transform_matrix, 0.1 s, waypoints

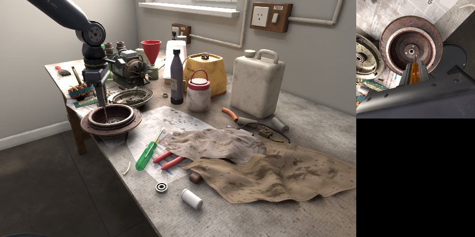R 552 31 124, 0 0 -100, -55 -83 0, 19. Base. Camera 348 -702 461, 50 71 -49, 82 -58 0
matrix: 0.835 -0.550 0.002 0.552 -0.550 -0.835 0.001 0.031 0.001 -0.002 -1.000 0.124; gripper: 0.019
base: 0.000 0.000 0.000

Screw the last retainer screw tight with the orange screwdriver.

matrix: 0.979 -0.202 0.000 0.552 -0.202 -0.979 0.000 0.031 0.000 0.000 -1.000 0.120; gripper: 0.000
base: -0.001 0.000 0.000
